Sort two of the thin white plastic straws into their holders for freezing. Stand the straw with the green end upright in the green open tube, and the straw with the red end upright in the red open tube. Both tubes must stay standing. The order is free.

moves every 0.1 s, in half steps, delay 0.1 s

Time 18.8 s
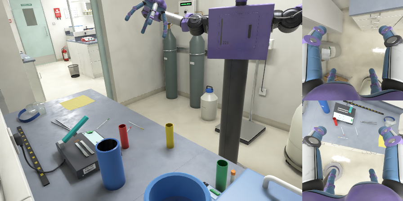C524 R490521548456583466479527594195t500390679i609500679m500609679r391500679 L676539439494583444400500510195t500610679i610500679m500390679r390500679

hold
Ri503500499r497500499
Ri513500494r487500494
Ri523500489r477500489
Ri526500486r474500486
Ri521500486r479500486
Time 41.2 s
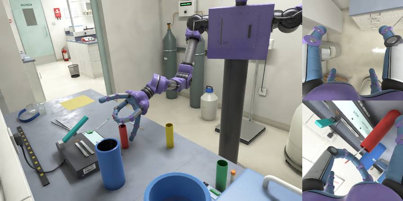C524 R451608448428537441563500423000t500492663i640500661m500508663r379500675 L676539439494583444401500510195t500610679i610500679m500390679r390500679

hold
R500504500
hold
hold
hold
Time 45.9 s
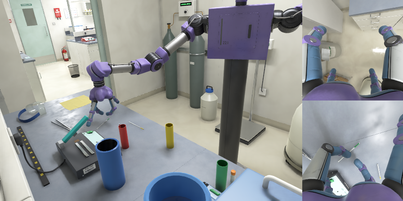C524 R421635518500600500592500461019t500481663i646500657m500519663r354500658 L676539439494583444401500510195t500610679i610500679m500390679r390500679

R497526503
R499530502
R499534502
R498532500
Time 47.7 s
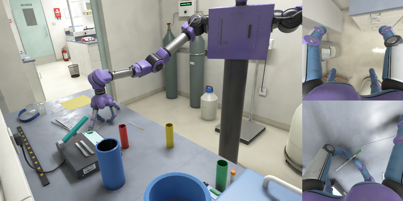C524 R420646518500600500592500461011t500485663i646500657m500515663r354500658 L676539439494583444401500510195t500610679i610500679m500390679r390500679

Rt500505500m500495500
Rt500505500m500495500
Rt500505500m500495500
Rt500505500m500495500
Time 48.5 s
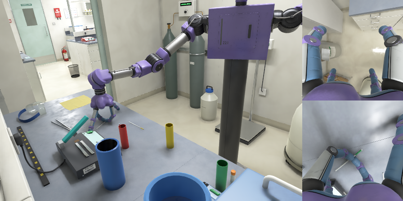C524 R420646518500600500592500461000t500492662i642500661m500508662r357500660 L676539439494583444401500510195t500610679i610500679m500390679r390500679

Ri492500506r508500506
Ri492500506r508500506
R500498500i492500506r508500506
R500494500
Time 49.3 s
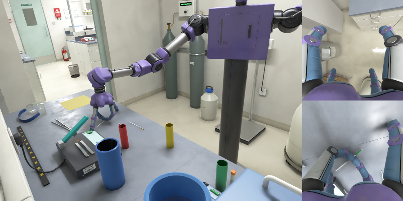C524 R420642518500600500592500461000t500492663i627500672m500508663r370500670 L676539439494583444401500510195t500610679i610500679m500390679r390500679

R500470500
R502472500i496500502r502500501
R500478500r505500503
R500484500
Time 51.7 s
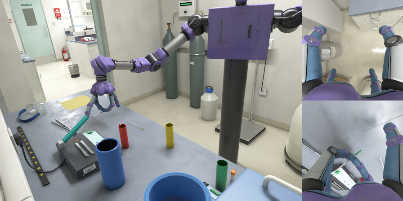C524 R424625514495598481583494445000t500492663i621500675m500508663r363500663 L676539439494583444401500510195t500610679i610500679m500390679r390500679

R558436441463536482500
R566440431464536476500
R571444424466536469500
R574450419469534464500
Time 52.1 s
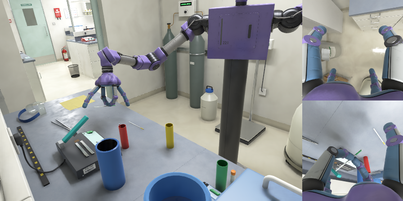C524 R435614502499592461566471431000t500492663i621500675m500508663r360500661 L676539439494583445401500510195t500610679i610500679m500390679r390500679

R577454415473532461500
R579458414476530460500
R581460414480528459500
R580464412483528461500
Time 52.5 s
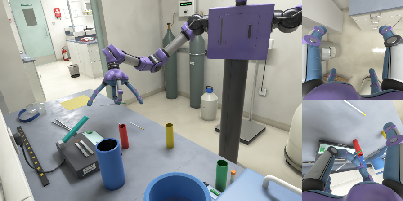C524 R454603482512581442533442426000t500492663i621500675m500508663r360500661 L676539439495583444400500510195t500610679i610500679m500390679r390500679

R580466412487526460500
R580468412489524460500
R580472412491524461500
R582474411493524461500
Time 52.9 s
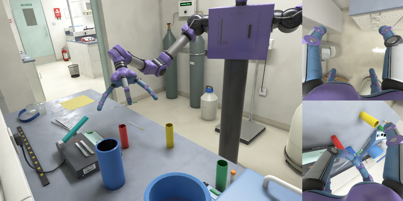C524 R471596462522571433501431428000t500492663i621500675m500508663r360500661 L676539439495583444400500510195t500610679i610500679m500390679r390500679

R582474411495524462500
R582474409495524462500
R582478409496522464500
R582480409496522466500
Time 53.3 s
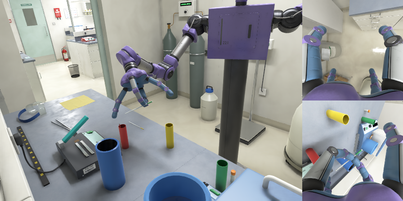C524 R488591443529562427469433432000t500492663i621500675m500508663r360500661 L676539439495583444400500510195t500610679i610500679m500390679r390500679

R582482409496522466500
R584480409497520468500
R584482411501520469500
R584482409505520470500
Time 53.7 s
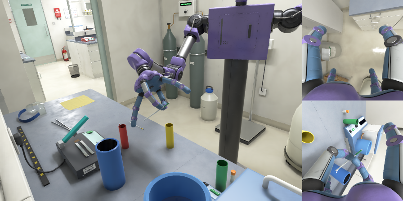C524 R504587426531554422447442438000t500492663i621500675m500508663r360500661 L676539439495583444400500510195t500610679i610500679m500390679r390500679

R583486407508520472500
R583488407510522471500
R581490407512522471500
R581490407512522471500
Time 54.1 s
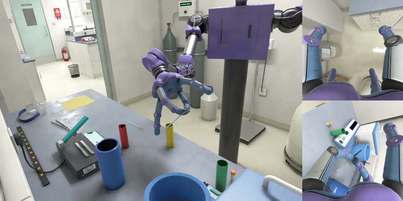C524 R521584407531553421427460444000t500492663i621500675m500508663r360500661 L676539439495583444400500510195t500610679i610500679m500390679r390500679

R581492407512522471500
R581496407511522469500
R576500411511524469500
R569506416513524468500
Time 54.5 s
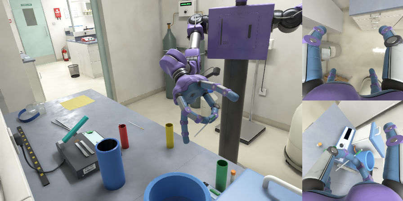C524 R539583387532553421413484454000t500492663i621500675m500508663r360500661 L676539439495583444400500510195t500610679i610500679m500390679r390500679

R556510432509518477500
R541512447505512487500
R523514466
R512512479500502498500
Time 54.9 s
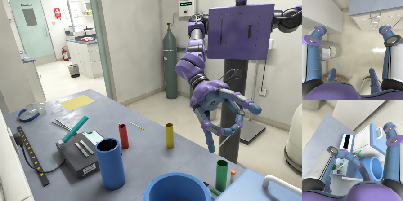C524 R550584373531553421407500463000t500492663i621500675m500508663r360500661 L676539439495583444400500510195t500610679i610500679m500390679r390500679

R502512491
R499508496
hold
hold
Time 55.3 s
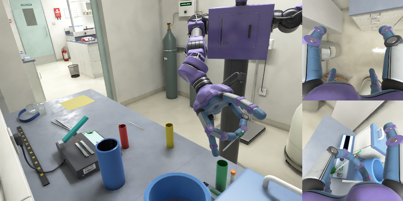C524 R551586371531553421407500464000t500492663i621500675m500508663r360500661 L676539439494583444400500510195t500610679i610500679m500390679r390500679

hold
hold
R499510502498500500500
R497520507496500499500
R496532509493500497500
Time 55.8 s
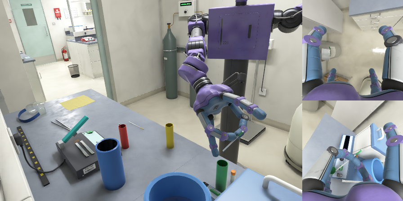C524 R551587371531552421407500464000t500492663i621500675m500508663r360500661 L676539439494583444401500510195t500610679i610500679m500390679r390500679

R496538509491500496500
R496542511491500496500
R496542511491500496500
R496540511491500496500
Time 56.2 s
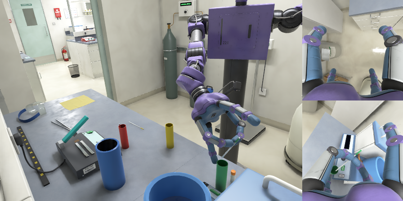C524 R550595374532547418407500464000t500492663i621500675m500508663r360500661 L676539439494583444401500510195t500610679i610500679m500390679r390500679

R496538509491500496500
R496538509491500496500
R496536509491500496500
R496534511491500498500
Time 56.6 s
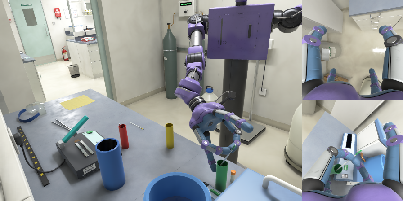C524 R550602375533541415407500464000t500492663i621500675m500508663r360500661 L676539439494583444401500510195t500610679i610500679m500390679r390500679

R498530509493500497500
R497524507495500497500
R497516505496500499500
R499512502
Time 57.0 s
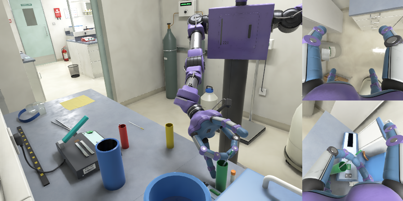C524 R549608377534536413407500464000t500492663i621500675m500508663r360500661 L676539439494583444401500510195t500610679i610500679m500390679r390500679

hold
R500502500
hold
hold
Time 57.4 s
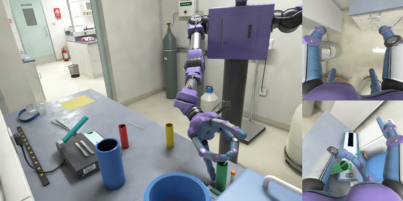C524 R549609377534535413407500464000t500492663i621500675m500508663r360500661 L676539439494583444401500510195t500610679i610500679m500390679r390500679

hold
R500496500t500502499m500497498
R500492500t500500501m500499500
R500490500t500498500m500502500
R500486502t500495500m500505500
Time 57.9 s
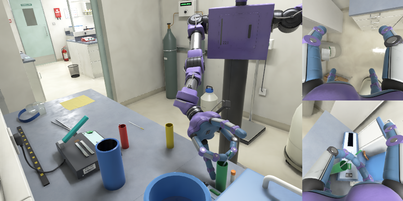C524 R549609378534535413407500464000t500492663i621500675m500508663r360500661 L676539439494583444401500510195t500610679i610500679m500390679r390500679

R499476502t500489500i507500496m500511500r498500499
R497466505t500481500i515500491m500521500
R494448508502500501500t500480504i518500488m500530512r499500500
R488432511507500503500t500477513i515500490m500524514r499500500
